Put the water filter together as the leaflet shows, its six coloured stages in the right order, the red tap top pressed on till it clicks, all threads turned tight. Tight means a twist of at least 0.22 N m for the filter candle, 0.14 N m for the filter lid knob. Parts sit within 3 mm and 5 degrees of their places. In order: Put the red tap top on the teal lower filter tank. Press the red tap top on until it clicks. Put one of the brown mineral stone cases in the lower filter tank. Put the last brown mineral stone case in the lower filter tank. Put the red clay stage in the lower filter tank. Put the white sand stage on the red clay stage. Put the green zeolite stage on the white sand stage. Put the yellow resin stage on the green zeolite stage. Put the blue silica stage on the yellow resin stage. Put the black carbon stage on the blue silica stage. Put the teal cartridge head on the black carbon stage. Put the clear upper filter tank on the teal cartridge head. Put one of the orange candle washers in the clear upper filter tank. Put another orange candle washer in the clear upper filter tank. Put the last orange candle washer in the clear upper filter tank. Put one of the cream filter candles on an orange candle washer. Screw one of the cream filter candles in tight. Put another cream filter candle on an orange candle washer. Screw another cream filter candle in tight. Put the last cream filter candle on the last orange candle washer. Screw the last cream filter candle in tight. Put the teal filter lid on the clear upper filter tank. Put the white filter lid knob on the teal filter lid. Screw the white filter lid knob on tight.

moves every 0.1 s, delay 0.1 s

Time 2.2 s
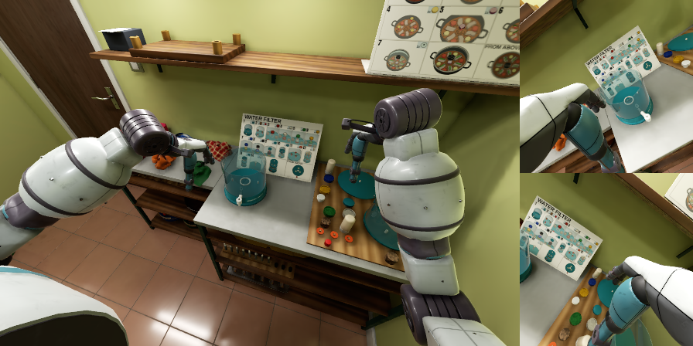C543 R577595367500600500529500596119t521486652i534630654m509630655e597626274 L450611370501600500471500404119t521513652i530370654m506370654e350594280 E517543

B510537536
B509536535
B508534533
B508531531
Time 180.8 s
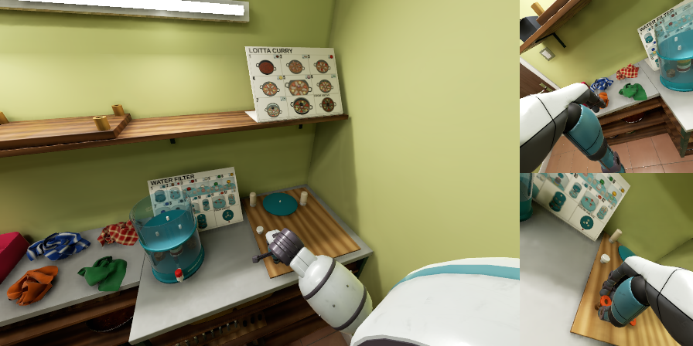C531 R517669374510599506485495599020t521537653i534577655m509579655e601651275 L356616281500600501555500417119t521513652i530370654m506370654e362596148 E467531

R500446500t501512497e494495527
R498442500t501513497i499494498e491494533
R492443501499499500500e485494538
R484447502499496500500
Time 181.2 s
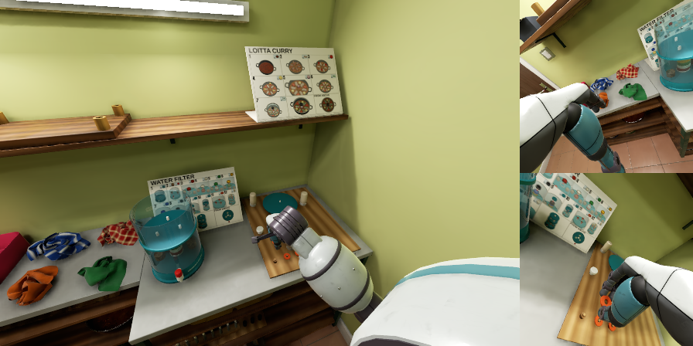C530 R516645374510599506484495599020t521537654i534577655m509578655e597649288 L356616281500600500555500417119t521513652i530370654m506370654e362596148 E467531

R472450504499491500500
R462454506499487499500
R454459507500483499500
R449464508500480500500
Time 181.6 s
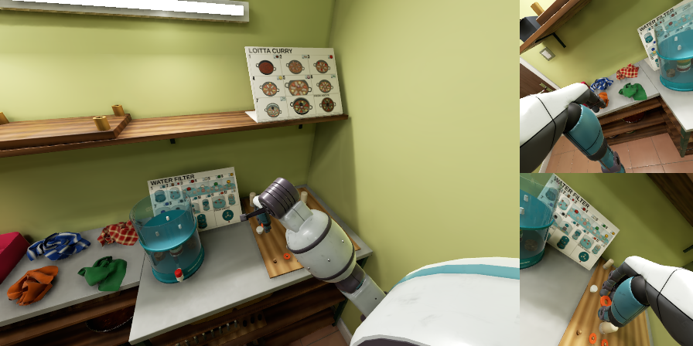C531 R501625377510599508466496594020t521537654i534577655m509578655e584644308 L356616281500600500555500417119t521513652i530370654m506370654e362596148 E467531

R446469508499477501500
R445473508499475501500
R445478508500473501500
R446481508500473501500
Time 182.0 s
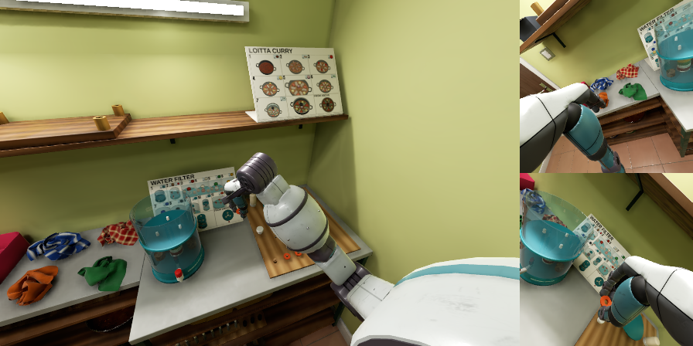C531 R477613380507599511435497576020t521537654i534577655m509578655e568637325 L356616281500600500555500417119t521513652i530370654m506370654e362596148 E467531

R447482507499473502500
R447482507499473502500
R447484507500473502500
R446485508500473502500
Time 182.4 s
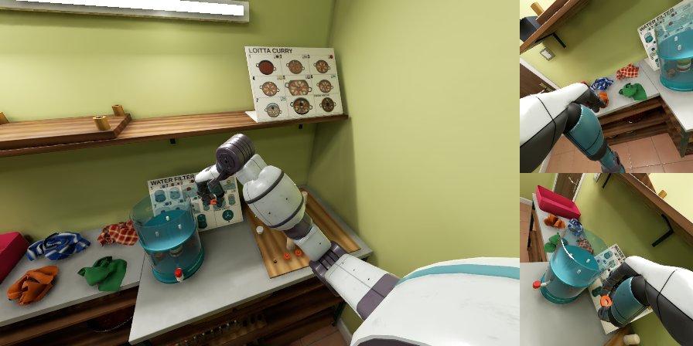C531 R454605383502599512410497544020t521537654i534577655m509578655e553628336 L356616281500600500555500417119t521513652i530370654m506370654e362596148 E467531

R446487508500473501500
R444488508500473501500
R442493509499474502500e453477513
R441498509499475502500e451478509
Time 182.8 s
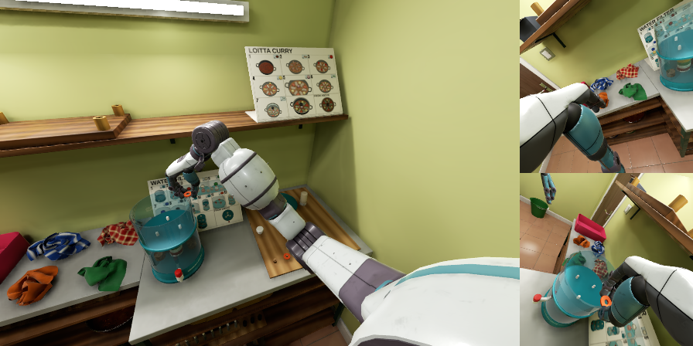C531 R430600386498599511400497505020t521537654i534577655m509578655e534617344 L356616281500600500555500417119t521513652i530370654m506370654e362596148 E467531

R446507508500480501500
R455515507501485501500
R468526505500489501500
R479533503500493501500
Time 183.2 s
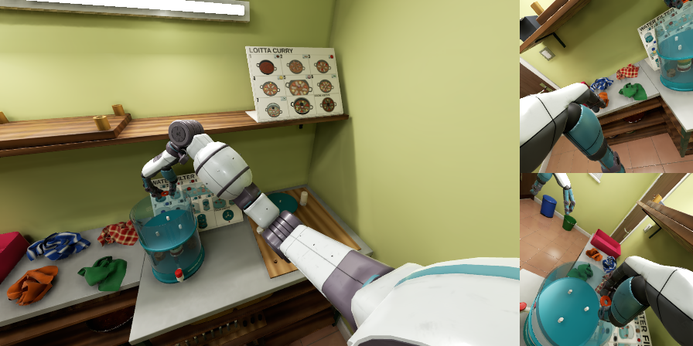C531 R410605389496599510402498480020t521537654i534577655m509578655e519610345 L356616281500600500555500417119t521513652i530370654m506370654e362596148 E467531

R489540502
R495542500
R498536500500500501500t501511497i499496498
R499524500t501510498i500496499m500494498
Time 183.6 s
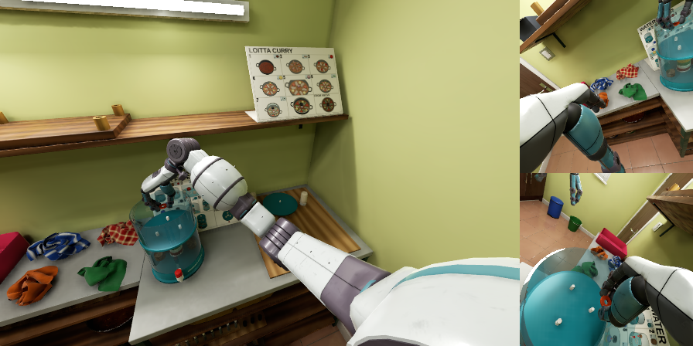C531 R407622389495599510403497477020t521537654i533577654m509578655e520616341 L356616280500600500555500417119t521513652i530370654m506370654e362596148 E467531

R500512500
hold
Ri499496499
hold
hold
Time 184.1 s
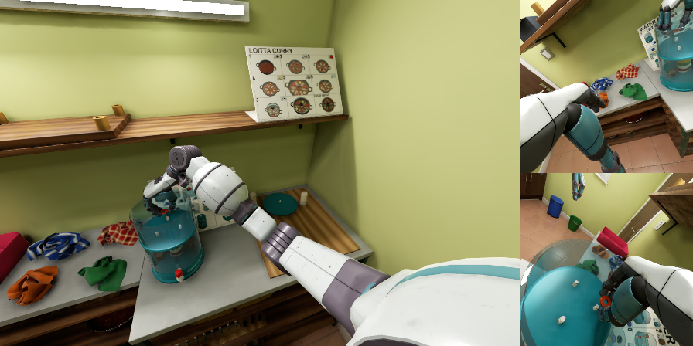C531 R407625389494599510403497477021t521536654i534577655m509578655e521618340 L356616281500600501555500417119t521513652i530370654m506370654e362596148 E467531

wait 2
R501506500
R502513500
R502516500
R501511501
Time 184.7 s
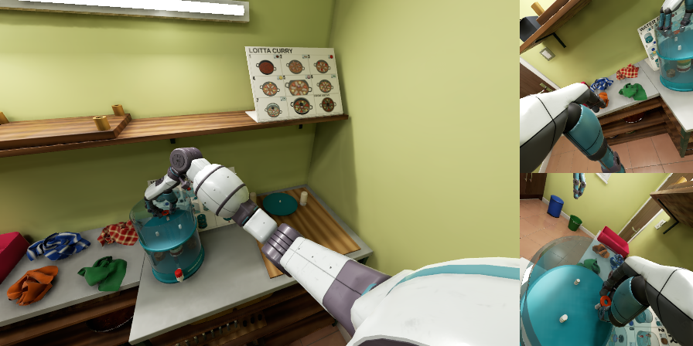C531 R407629389494599510403497477021t521536654i534577655m509578655e522620339 L356616281501600500555500417119t521513652i530370654m506370654e362596148 E467531

R500506501
hold
hold
hold
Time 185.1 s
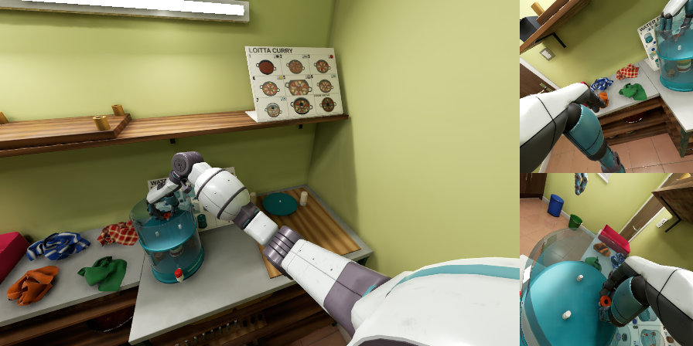C531 R407631389494599510403497477021t521536654i534577655m509578655e522620338 L356616281500600501555500417119t521513652i530370654m506370654e362596148 E467531

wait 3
R500500499
R499501499
R500503499
R500504500
R500504500
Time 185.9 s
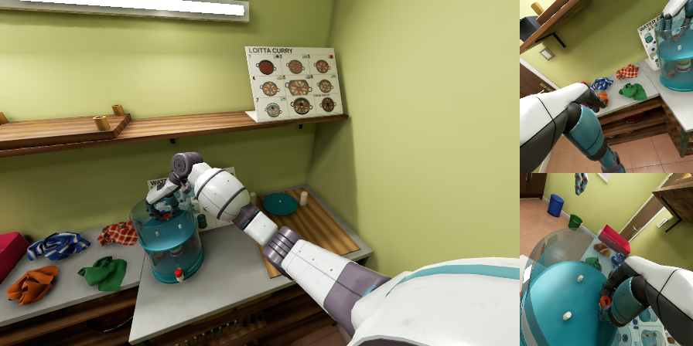C531 R407632389494599510403497477021t521536654i534577655m509578655e522621338 L356616281501600501555500417119t521513652i530370654m506370654e362596148 E467531

R500503500
Rt501511497
hold
Rt501512497
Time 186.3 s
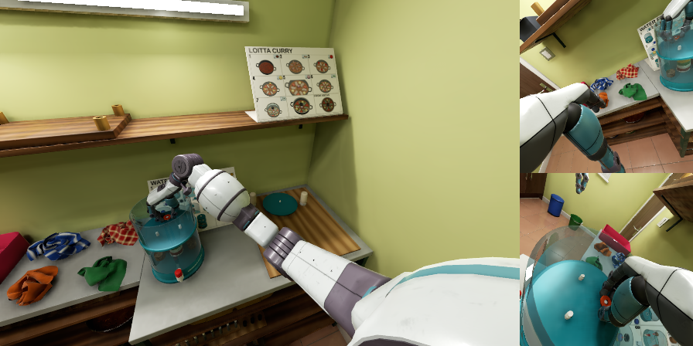C531 R407633389494599510403497477021t521536654i534577655m509578655e522621338 L356616281500600501555500417119t521513652i530370654m506370654e362596148 E467531

Rm499494497
hold
hold
R500501500t501506499i499498499m500497499
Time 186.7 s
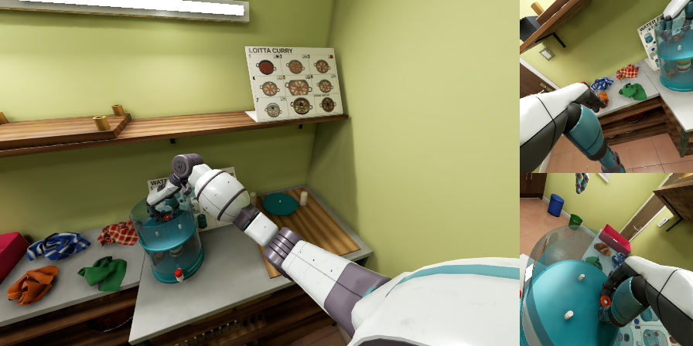C531 R407633389494599510403497477020t521537654i534577655m509578654e522621338 L356616281501600501555500417119t521513652i530370654m506370654e362596148 E467531

R500502500500499500500t499500500i500499500m501500501
Rt500499500i500501500m500501501
R500502501500500500500t500499500m500501500
Rt500499500i500501500
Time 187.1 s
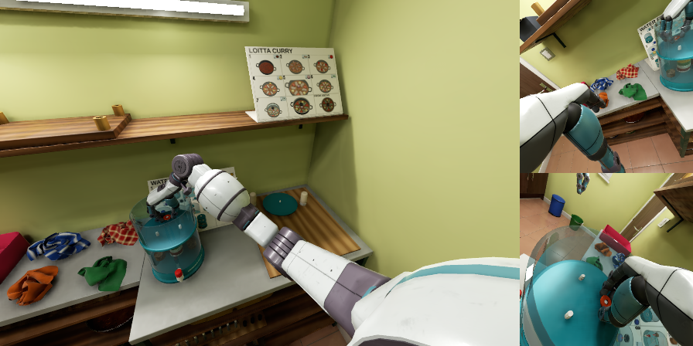C530 R407633389494599510403497476023t520536654i534578655m509580655e522621338 L356616281500600501555500417119t521513652i530370654m506370654e362596148 E467531

Rt500498500i500501500m500501499
R500499501t500494500i500506500m500505500
R500494501t501490500i500509500m500509500
R500484500t501490500i500509500m500508500
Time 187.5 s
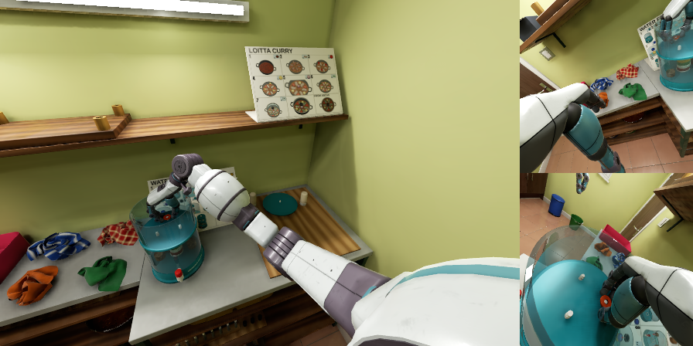C531 R407632389494599510403497477030t521532654i534582655m509583655e522620338 L356616281501600500555500417119t521513652i530370654m506370654e362596148 E467531

R500474500t501495500m500506500
R500463500t500499500
R501454500500501500500t500501500
R506453499500502500500
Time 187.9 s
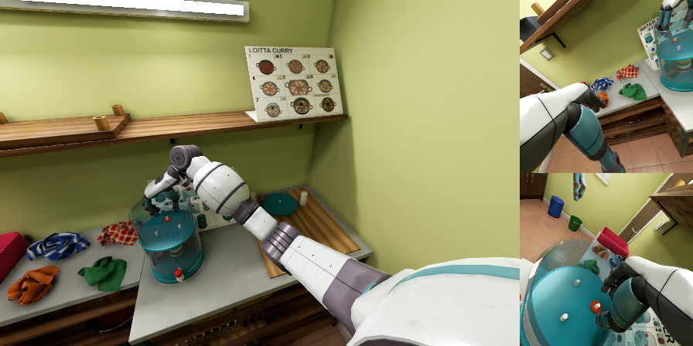C531 R407619389494599510403496477044t521525654i534589655m509590655e520614342 L356616281500600501555500417119t521513652i530370654m506370654e362596148 E467531

R514459498500503500500m500499500
R525468497499505500500e511498505
R536476496499508500500e521505502
R549487494500512500500e535514498
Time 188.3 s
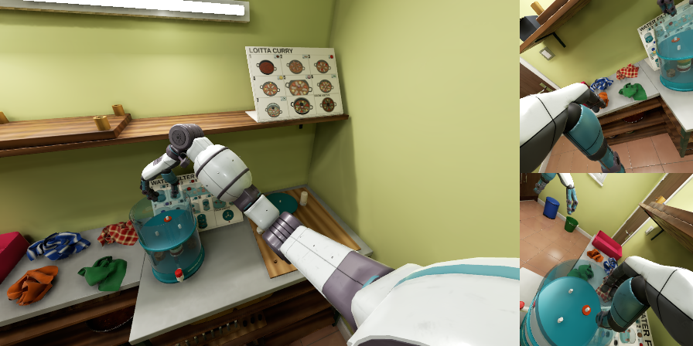C531 R416602388494599510401496483043t522526654i534589655m509590655e525613345 L356616281501600501555500417119t521513652i530370654m506370654e362596148 E467531

R559495493500515500500
R564504492499518499500
R564509492499520499500
R563514492500521499500e553525480
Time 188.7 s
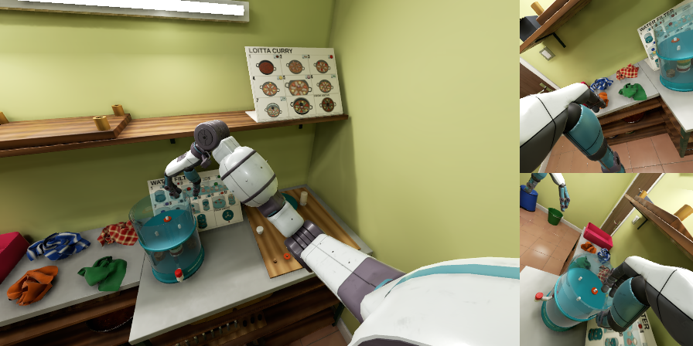C531 R441601385497599512400496508043t522526654i534589655m509589655e547622341 L356616281501600501555500417119t521513652i530370654m506370654e362596148 E467531

R563517492500522499500e552524476
R564519492499523499500e553522473
R564519493499523499500e553519471
R564520493499522499500e551517468
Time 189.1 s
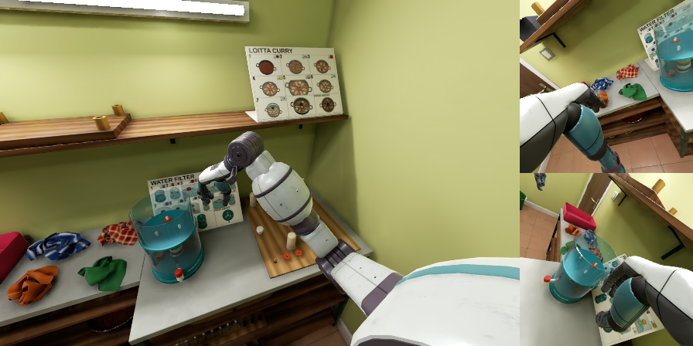C531 R469608382500599512409495540043t522526654i534589655m509589655e571632329 L356616281501600501555500417119t521513652i530370654m506370654e362596148 E467531

R563520493500522499500e549515466
R562521493500522499500e547513463
R561523493500521499500e544512459
R560526493500519499500e541511454
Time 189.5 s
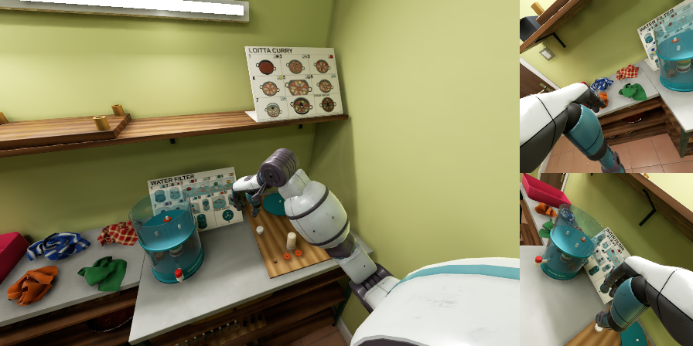C531 R496616379503599511426495568043t522526654i534589655m509589655e591639312 L356616281501600501555500417119t521513652i530370654m506370654e362596148 E467531

R559531493499517498500e539511450
R555537493499515498500
R550542494500513499500
R541548496500510499500
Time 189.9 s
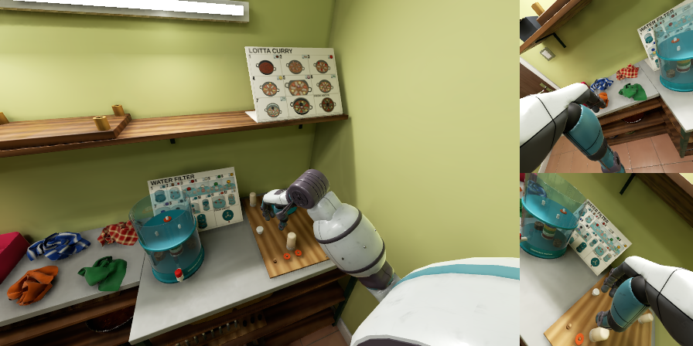C531 R521630376506599509445495583043t522526654i534589655m509589655e607644289 L356616281501600501555500417119t521513652i530370654m506370654e362596148 E467531

R530551497500507499500
R517552498
R507549499
R502539500500501499500
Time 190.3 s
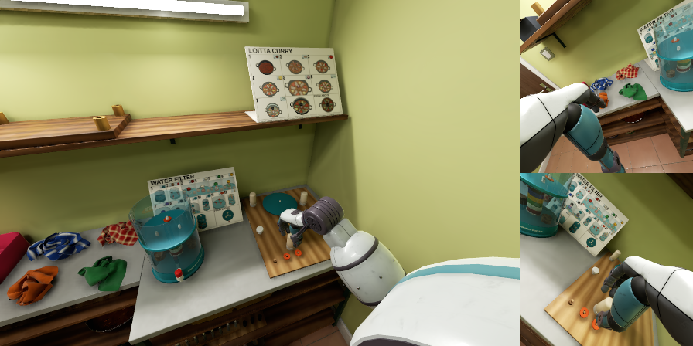C530 R532652375507599509452496588043t522526654i534589655m509589655e611647270 L356616281501600501555500417119t521513652i530370654m506370654e362596148 E467531

R501527500
R500514500
hold
hold
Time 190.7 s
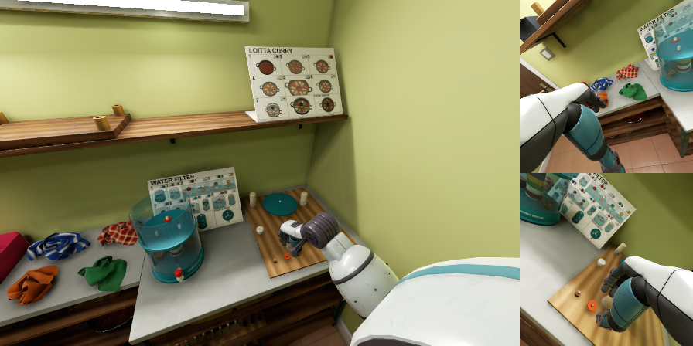C531 R532661375508599508453496588043t522526654i534589655m509589655e611648267 L356616281500600501555500417119t521513652i530370654m506370654e362596148 E467531

hold
hold
R499511503
R497524506
R496533508
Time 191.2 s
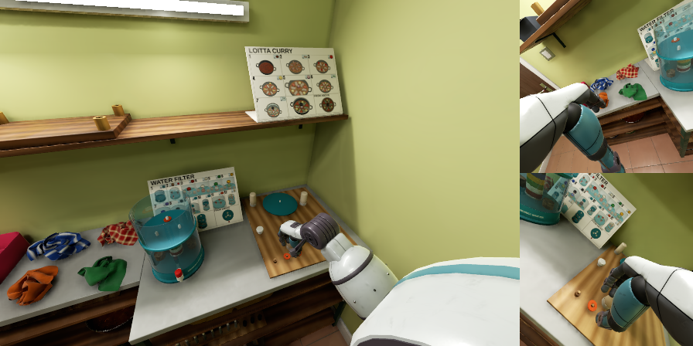C530 R532665376508599508453496588043t522526654i534589655m509589655e610649266 L356616281500600501555500417119t521513652i530370654m506370654e362597148 E467531

R496536509
R497531506
R499522502501500500500
R500511500
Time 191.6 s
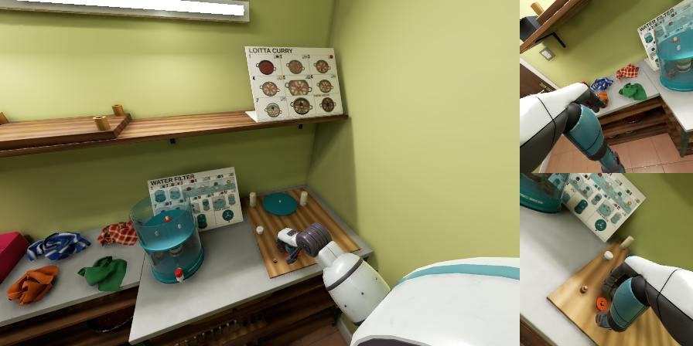C531 R531679379508599508453496588043t522526654i534589655m509589655e607650263 L356616281500600500555500417119t521513652i530370654m506370654e362596148 E467531

hold
R500500500
hold
hold
Rt500503500i500497500m500498500
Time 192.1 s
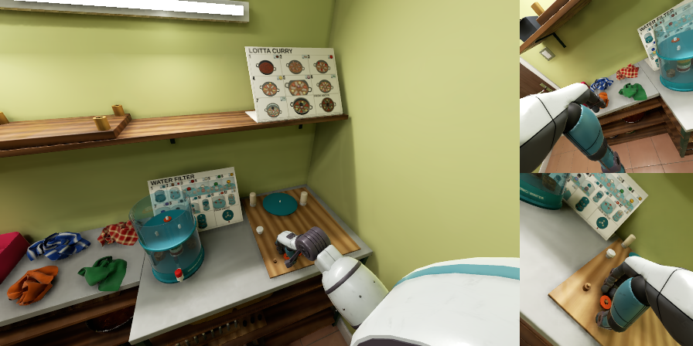C531 R531680379508599509453496588043t522526654i534589655m509589655e607650263 L356616281500600501555500417119t521513652i530370654m506370654e362596148 E467531

R500500500500499500500t500506500i500494500m500494500
Ri500494500
R500501500500500500500t500506500i500494500m500494500
Rt500505500i500494500m500494500
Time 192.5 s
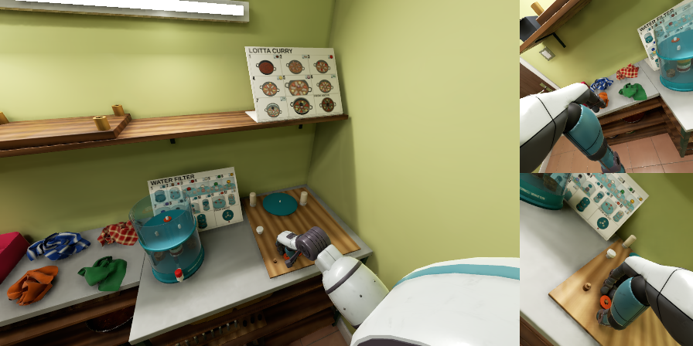C531 R531680379508599509452496588031t522532654i534583655m509583655e607650263 L356616281500600501555500417119t521513652i530370654m506370654e362596148 E467531

Rt500505500i500494500m500494500
Rt500506500i500494500m500494500
R500500501t500502500i500494500m500494500
Rt500504499i499498499m500499499
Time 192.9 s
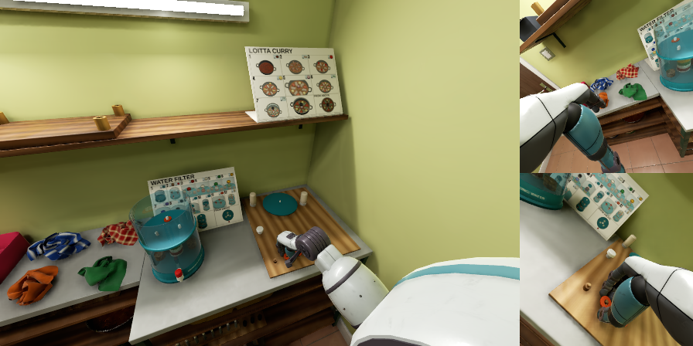C530 R531680379508599509452496588022t521534654i534577655m509577655e607650263 L356616281501600501555500417119t521513652i530370654m506370654e362596148 E467531

Rt501509497i499497498m500498498
Rt501514496i499495498m500497497
Rt501514496m500495498
R500496500i499493498
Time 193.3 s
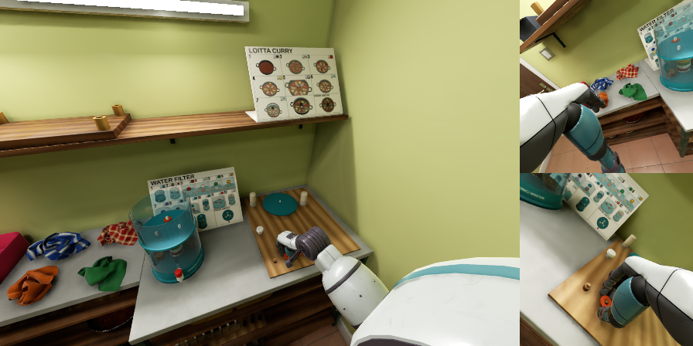C531 R531680379508599509452496588020t522537653i534578655m509577654e607650263 L356616281501600501555500417119t521513652i530370654m506370654e362596148 E467531

R500490500
R498481500i498492498
R495472500
R487462500500501500500
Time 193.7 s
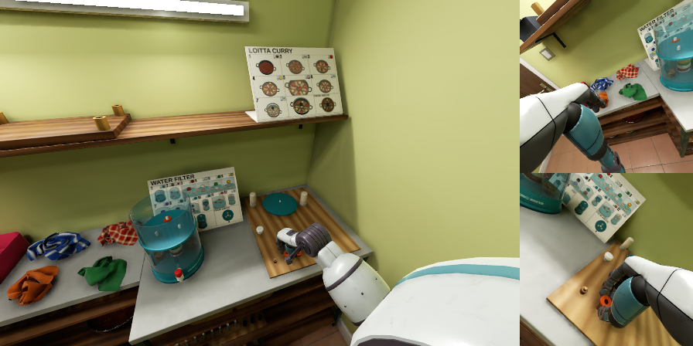C531 R530672379508599509452496588020t522537653i534578655m509577654e608650266 L356616281500600501555500417119t521513652i530370654m506370654e362596148 E467531

R477454500
R467450500e474505537
R460451501
R454454501499501500500
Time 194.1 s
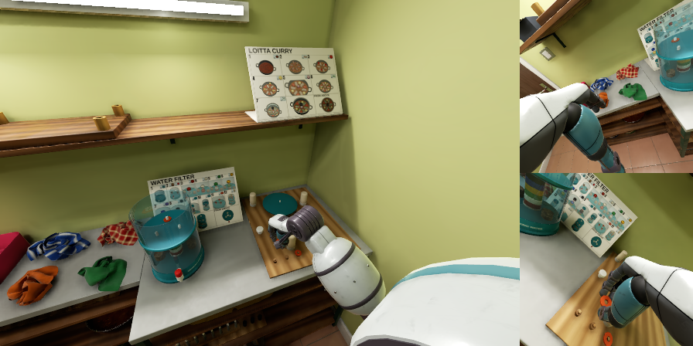C531 R516652379508599509453495588020t522537653i534577655m509577654e597651280 L356616281500600500555500417119t521513652i530370654m506370654e362596148 E467531

R451456501
R449459500500501500500
R447461500500502500500
R446462500
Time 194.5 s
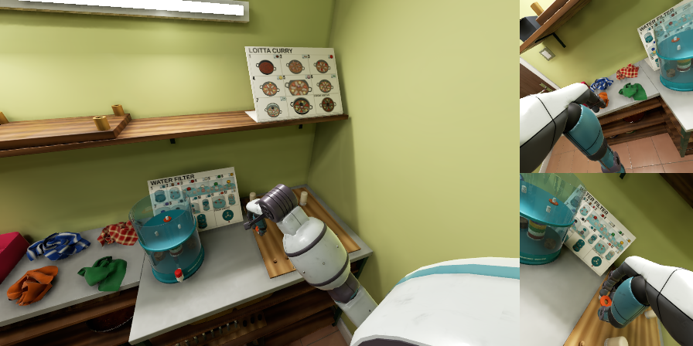C531 R494633379508599509455496589020t522537653i534577655m509577654e576651301 L356616281500600500555500417119t521513652i530370654m506370654e362596148 E467531

R445463500
R445465500500501500500
R445465500500502501500
R444465500
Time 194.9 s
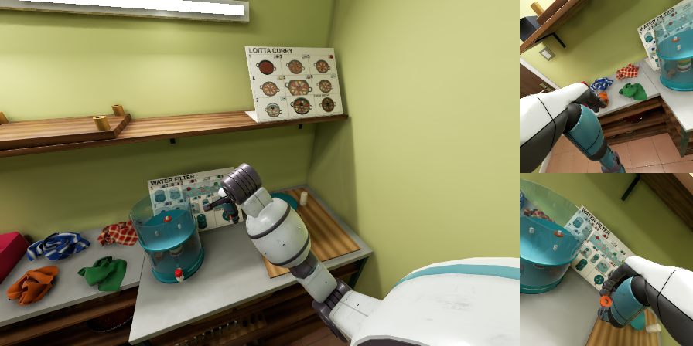C531 R470617378508599508457496590020t522537653i534577655m509577654e550645316 L356616281500600500555500417119t521513652i530370654m506370654e362596148 E467531

R443465500500501500500
R442468499500501500500t500511497
R442472499500501501500e456468527
R445480500500501501500e471466529
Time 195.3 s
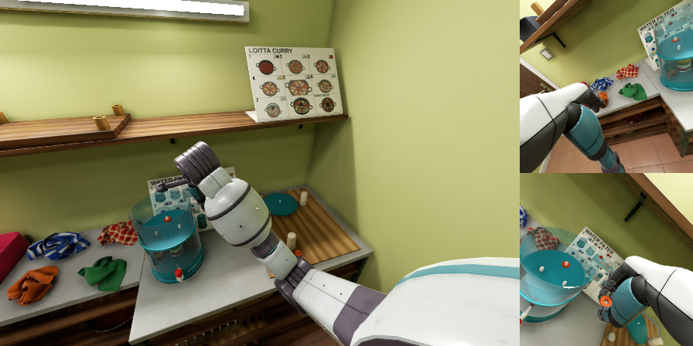C530 R445603378508599508459496591020t521537653i534577655m509577654e527633328 L356616281500600500555500417119t521513652i530370654m506370654e362596148 E467531

R451489501e480468526
R460503501500501501500e486482513
R471514501e495491506
R481526500e508500503
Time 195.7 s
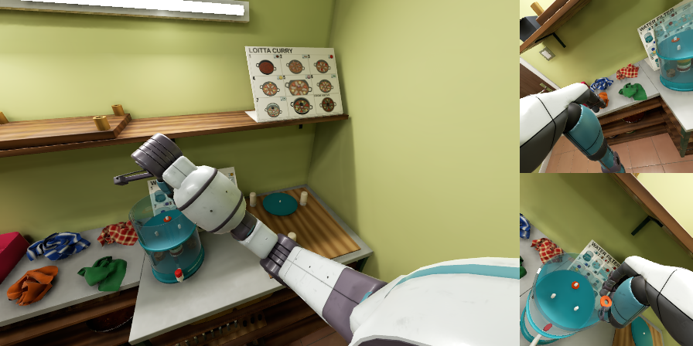C531 R427603378509599508461497592020t521537653i534577655m509577654e519623335 L356616281500600500555500417119t521513652i530370654m506370654e362596148 E467531

R490534500e514508497
R497534500
R500525500
R501514500
